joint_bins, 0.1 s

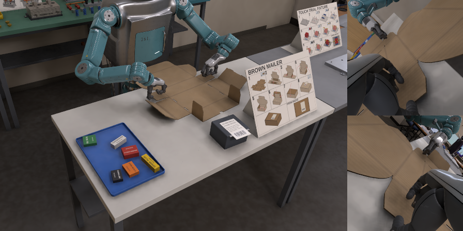R joints 46 43 -31 103 89 -84 -52, 468 -186 8, 0 9 -100, 1 100 9, 24, tips 18 19 108, 17 72 108, 6 44 74. L joints 43 34 -23 103 81 -93 -52, 469 170 8, 0 -8 -100, 0 100 -8, 25, tips 17 -19 108, 17 -73 108, 7 -43 75. Torso joints 217. Base. Camera 1520 -1017 905, -59 54 -60, 64 77 6

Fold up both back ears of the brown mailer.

131 127 128 130 128 126 133 57 128 128 128 128 128 128 128 128 128 132 127 127 130 129 126 133 28 128 127 128 128 128 128 128 128 128 128 128 128 128
